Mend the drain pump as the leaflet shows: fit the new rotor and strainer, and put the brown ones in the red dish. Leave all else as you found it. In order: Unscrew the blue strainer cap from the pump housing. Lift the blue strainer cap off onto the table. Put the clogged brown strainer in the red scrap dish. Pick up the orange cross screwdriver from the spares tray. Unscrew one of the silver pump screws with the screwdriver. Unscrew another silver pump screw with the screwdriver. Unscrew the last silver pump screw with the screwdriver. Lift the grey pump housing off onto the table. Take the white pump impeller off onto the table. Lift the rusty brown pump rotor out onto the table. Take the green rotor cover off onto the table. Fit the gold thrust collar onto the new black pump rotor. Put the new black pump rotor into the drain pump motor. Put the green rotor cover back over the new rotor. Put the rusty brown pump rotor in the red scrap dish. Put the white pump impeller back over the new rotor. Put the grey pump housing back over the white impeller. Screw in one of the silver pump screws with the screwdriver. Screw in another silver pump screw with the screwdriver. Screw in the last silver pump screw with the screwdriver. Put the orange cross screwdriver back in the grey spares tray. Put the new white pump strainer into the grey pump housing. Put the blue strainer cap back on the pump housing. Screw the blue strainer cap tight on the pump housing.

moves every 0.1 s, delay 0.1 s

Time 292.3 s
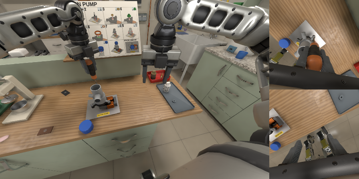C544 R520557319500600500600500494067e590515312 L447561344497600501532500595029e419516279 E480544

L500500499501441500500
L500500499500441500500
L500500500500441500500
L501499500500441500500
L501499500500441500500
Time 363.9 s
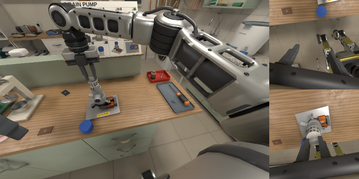C544 R451563332500600500596500528023e522515317 L432548267500600500599500488077e376517229 E480544

R500514500
R500514500
R500515500
R500515500
R500513500
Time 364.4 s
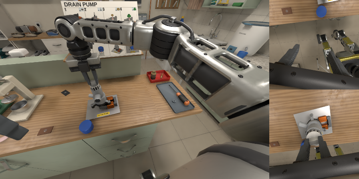C544 R451571332500600500596500528023e522520318 L432548267500600500599500488077e376517229 E480544

R500510500
R500508500
R500506500
R500503500
R500501500
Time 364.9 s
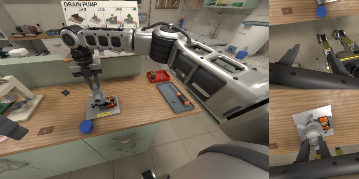C544 R451575332500600500596500528023e522522318 L432548267500600500599500488077e376517229 E480544

hold
hold
R500500500500500500517
hold
hold
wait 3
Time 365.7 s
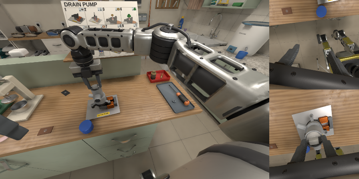C544 R451575332500600500596500528040e522522318 L432548267500600500599500488077e376517229 E480544

R500498500
R500490500
R501480500
R505471499e503483499
R513467498500502500500e513479501 L501501501
